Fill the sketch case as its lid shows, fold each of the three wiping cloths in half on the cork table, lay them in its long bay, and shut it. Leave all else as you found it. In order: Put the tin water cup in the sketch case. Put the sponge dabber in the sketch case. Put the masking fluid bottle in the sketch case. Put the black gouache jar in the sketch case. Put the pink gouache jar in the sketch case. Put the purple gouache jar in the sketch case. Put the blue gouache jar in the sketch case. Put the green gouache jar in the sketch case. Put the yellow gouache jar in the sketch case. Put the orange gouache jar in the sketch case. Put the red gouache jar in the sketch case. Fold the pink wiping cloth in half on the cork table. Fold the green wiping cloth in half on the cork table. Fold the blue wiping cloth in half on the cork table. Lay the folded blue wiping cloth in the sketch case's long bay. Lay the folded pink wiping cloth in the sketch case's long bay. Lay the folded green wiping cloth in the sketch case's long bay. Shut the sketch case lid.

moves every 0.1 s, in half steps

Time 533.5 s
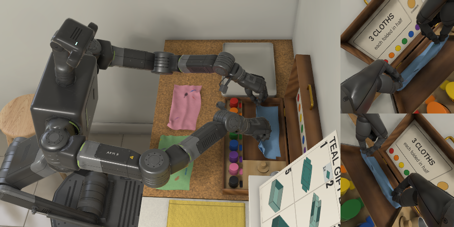C550 R551842497521598498591481537000t514539625i523548625m507551626r490543556l478542551e458793438 L555842542521598499408521532000t515462625i525452625m507450626r490457556l478458551e460827590

R476522501501500513500 L476522501501500513500
R476520501501500513500 L476522501501500513500
R477520499501500513500 L477520502501500513500
R479518499500500512500 L480516501500500512500
R483516501501500510500 L482514502501500510500
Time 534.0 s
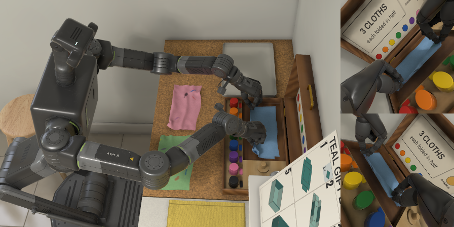C550 R546847497511599499592490537000t514539625i523548625m507551626r490543556l478542551e458795437 L549847542511599499406511532000t515462625i525452625m507450626r490457556l478458551e459828590

R484514502502500508500 L484512502502500508500
R487510501500500507500 L487510501502500508500
R489506498499500504500 L490506501
R494502498499500504500 L493502500499500504500
R494500498 L496500499
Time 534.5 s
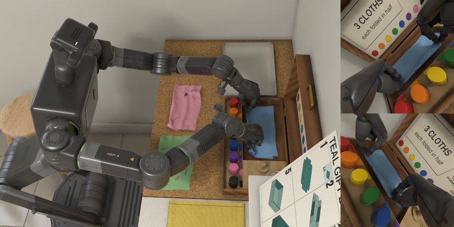C550 R543850498506600499593495537000t514539625i523548625m507551626r490543556l478542551e458796437 L547850542506600500405506532000t515462625i525452625m507450626r490457556l478458551e458829591

hold
hold
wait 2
R498498499
R501498498
hold
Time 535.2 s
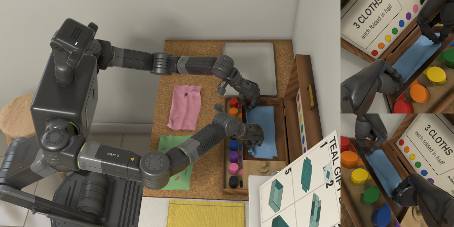C550 R543850498505600499593496537000t514539625i523548625m507551626r490543556l478542551e458796438 L546850542505600500405505532000t515462625i525452625m507450626r490457556l478458551e458829590

hold
hold
hold
L497498501
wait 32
Rt502514495i499497499m499495497l500500501 Lt501486495i497504498m499505496r500500501l500500501
Rt501504498i501508502m500503499r500500503l501499503 Lt500496497i500496500m499497498r500502504
Rt501493499i501514501m500512500r500498505l501498507 Lt500507499i499486501m499487499r500502507l501502505
Rt500488499i501516501m500514500r500497508l500498505 Lt500512500i500485501m500485500r500502508l501503507
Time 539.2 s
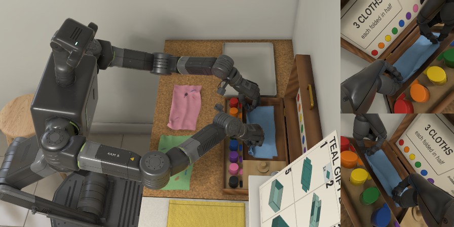C550 R543850498505600499593496537004t515538624i524556627m507558625r490542560l479540555e458796438 L546850543505600500405505532005t515463624i525444625m506443625r490459561l478460554e458829590

Rt500486500i500514499m500512500l500499503 Lt500513500i500485500m500486500l501502506
R497496501t500492500i500508499r500499505l500500502 Lt500507500i499492499m500494500r500501503l500501504
Rm500502500r500500502 Li499497500r500500502
Rr500500502
Rl500500501
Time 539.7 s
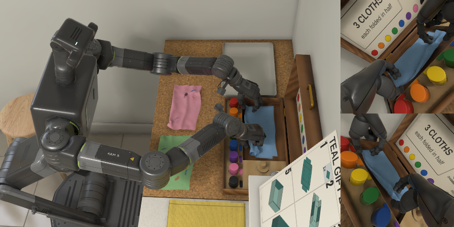C550 R543850498505600499593496537025t515527624i524566625m507567625r490540566l478540558e458796438 L546850543505600500405505532025t515473624i524433626m506434625r490459566l478461559e458829590

hold
hold
Rl501500501
Ll501500500
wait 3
R498494499 L498494499
R498490499 L498488499
R498482499501500498500 L498482499
R498476499 L498476499
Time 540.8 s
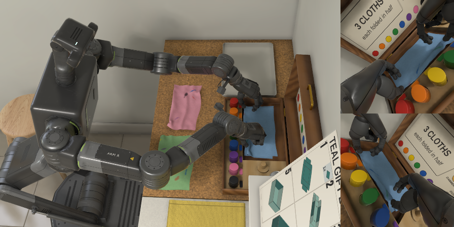C550 R544848498506600499593495537025t515527624i524566625m507567625r490540567l479539560e458795438 L546849543505600500405505532025t515473624i524434626m506434625r490459566l479461559e459828590

R500470500 L501468498501502498500
R503466499 L506462499
R506462499501502498500 L508460498
R509460497 L510460499498500499500
R509464497501504498500 L510464499499500497500
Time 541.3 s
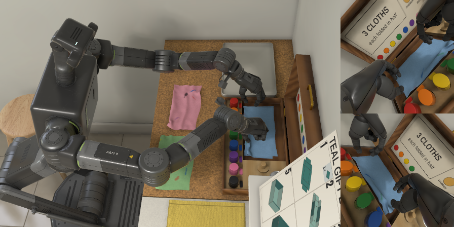C550 R545840497506600500593494536025t515527624i524566625m507567625r490540567l479539560e458792438 L548840542506600499406506533025t515473624i524434626m506434625r490459566l479461559e461824589

R509470497 L510468499
R507476497501502498500 L507476497
R506480499501502498500 L505480496
hold
R500494500 L500494500
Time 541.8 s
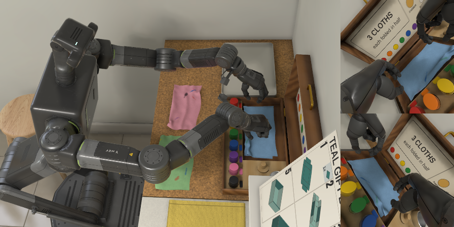C550 R547836497507600500594493534025t515527624i524566625m507567625r490540567l479539560e459789439 L550836542507600500406507533025t515473624i524434626m506434625r490459566l479461559e463821588

hold
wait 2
R499500497499500497500
R502504497499500494500
R506508494498500492500
R510512492499502490500
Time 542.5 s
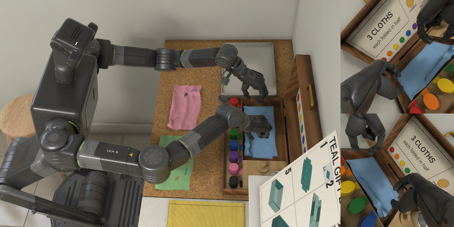C550 R548837497510600499594491534025t515527624i524566625m507567625r490540567l479539560e459790439 L550836542507600500406507533025t515473624i524434626m506434625r490459566l479461559e463821588

R514516490499502487500
R517520489498502484500
R519524489499500483500
R520528487499502483500
R518532488498502484500
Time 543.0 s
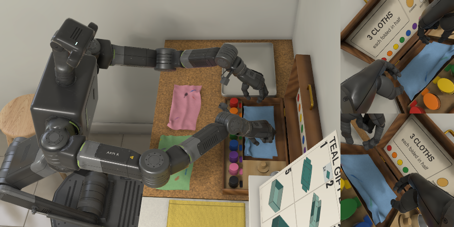C550 R553843494521598498592480533025t515527624i524566625m507567625r490540567l479539560e458794438 L550836542507600500406507533025t515473624i524434626m506434625r490459566l479461559e463821588

R514532490499502487500
R509530494
R505524496501500496500
R501516498
R498512499
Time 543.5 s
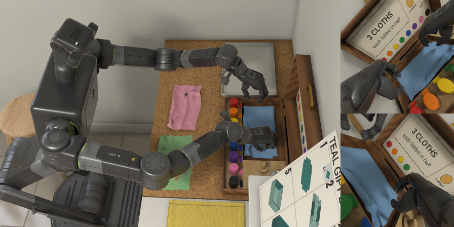C550 R556850493527596498591475533025t515527624i524566625m507567625r490540567l479539560e458798438 L550836542507600500406507533025t515473624i524434626m506434625r490459566l479461559e463821588

R498504499
hold
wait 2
R497500501
R497504501
R497506501
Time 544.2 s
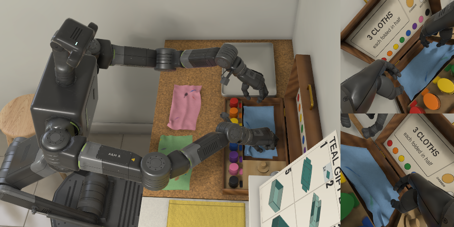C550 R556851493527596498591475533025t515527624i524566625m507567625r490540567l479539560e458799439 L550836542507600500406507533025t515473624i524434626m506434625r490459566l479461559e463821588

R498506499
R498504499
hold
R496500499
R496500499
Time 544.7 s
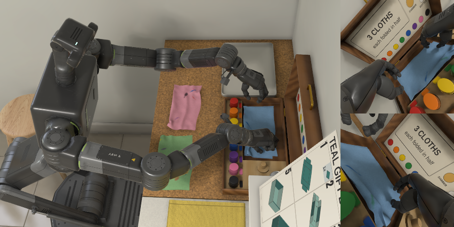C550 R556852493527596498591475533025t515527624i524566625m507567625r490540567l479539560e458800439 L550836542507600500406507533025t515473624i524434626m506434625r490459566l479461559e463821588

hold
R498500499
hold
hold
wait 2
R502500501
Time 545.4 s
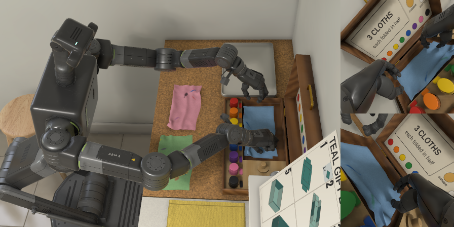C550 R556853493527596498591475533025t515527624i524566625m507567625r490540567l479539560e458800439 L550836542507600500406507533025t515473624i524434626m506434625r490459566l479461559e463821588

R506500502t500501500
R509500501
R509498501
R509498501
R509498501t500499501
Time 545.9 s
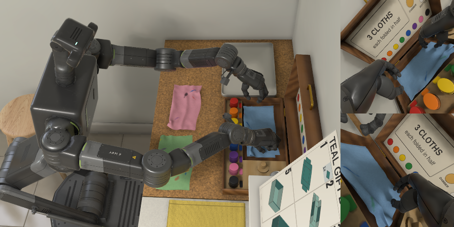C550 R559853493527596498591475533024t515528624i524566625m507567625r490540567l479539560e459800442 L550836542507600500406507533025t515473624i524434626m506434625r490459566l479461559e463821588

R509498501
R507498500
R507500500
R504500501
hold
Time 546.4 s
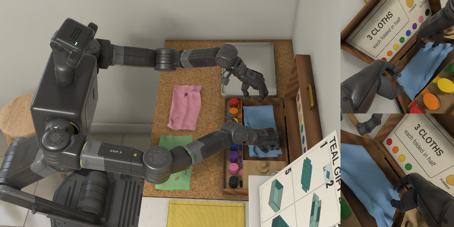C550 R561852494527596498591475533024t515527625i524566625m507567625r490540567l479539560e459800445 L550836542507600500406507533025t515473624i524434626m506434625r490459566l479461559e463821588

Rt501499500
R498498499
Rt501499499
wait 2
R496494499t501500500
R494488498
R494480498
R491476499
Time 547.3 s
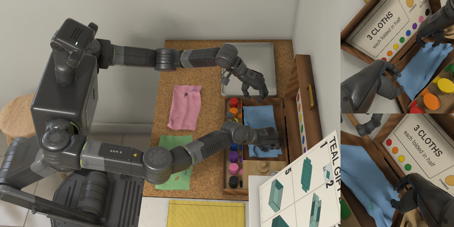C550 R561851494527596498591475533025t516527624i524566625m507567625r490540567l479539560e459799444 L550836542507600500406507533025t515473624i524434626m506434625r490459566l479461559e463821588

R486476500499500504500t499500500
R478478500500500507500
R476484501501500513500
R474492500501500513500
R473496501502500516500
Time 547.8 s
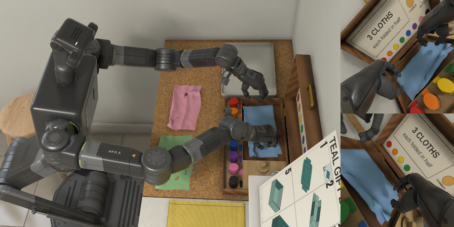C550 R556848494521598498593481533025t515527624i524566625m507567625r490540567l479539560e459796442 L550836542507600500406507533025t515473624i524434626m506434625r490459566l479461559e463821588

R471498500500500514500
R474496500502500516500
R474498500502500516500
R474498500502500516500
R474500500501500513500
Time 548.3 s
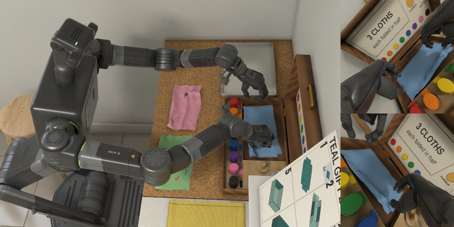C550 R550848494509600499594492532025t515527624i524566625m507567625r490540567l479539560e459795440 L550836542507600500406507533025t515473624i524434626m506434625r490459566l479461559e463821588

R479508499501500510500
R484518499500500507500
R491524499
R496520499501500503500
R498514499
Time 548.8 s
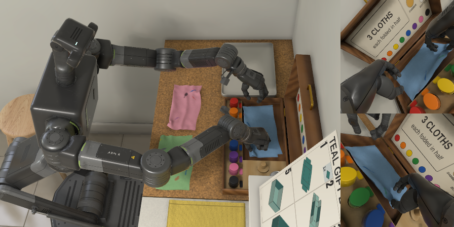C550 R547852494503600499595497532025t515527624i524566625m507567625r490540567l479539560e459796440 L550836542507600500406507533025t515473624i524434626m506434625r490459566l479461559e463821588

R497508501
hold
hold
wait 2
R498500499
hold
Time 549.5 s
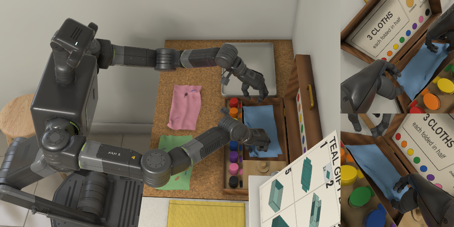C550 R547853494503600500595497532025t515527624i524566625m507567625r490540567l479539560e459797441 L550836542507600500406507533025t515473624i524434626m506434625r490459566l479461559e463821588

R498502499
R496502499
R496504499
R497504498
R498504499
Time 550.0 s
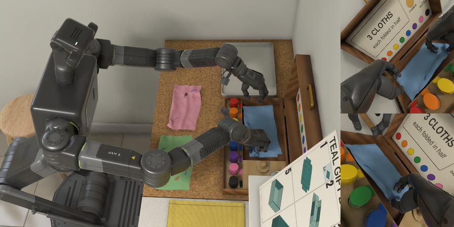C550 R547854494503600500595497532024t515527624i524566625m507567625r490540567l479539560e459798441 L550836542507600500406507533025t515473624i524434626m506434625r490459566l479461559e463821588

Rt501500501
hold
hold
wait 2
Rt501494500i500505500m500505500
R497504498t501486500i500511500m500510500
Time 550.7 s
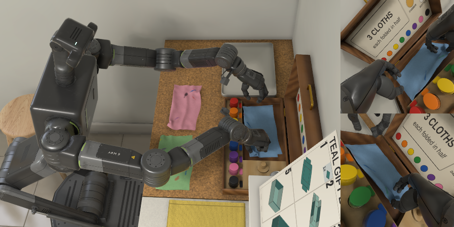C550 R547854494503600500595497532025t515527625i524567625m507568625r490540567l479539560e459798441 L550836542507600500406507533025t515473624i524434626m506434625r490459566l479461559e463821588

R497502498t501484500m500510500
Rt501484500
Rt501488500
hold
Rt500496500
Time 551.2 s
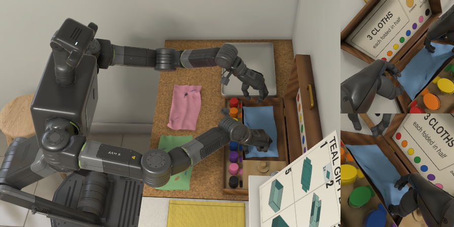C550 R547854494503600500595498532051t516511624i524577625m507577625r490540567l479539560e459798441 L550836542507600500406507533025t515473624i524434626m506434625r490459566l479461559e463821588

hold
R497504498t499504500i500498500m500498500r500500499
Rt500510499i500496499m500496499r500500497l500500498
Rt500515499i499494499m499494499
R498504499r500500497l501500497
R498502499t500507500i500497500r500500497
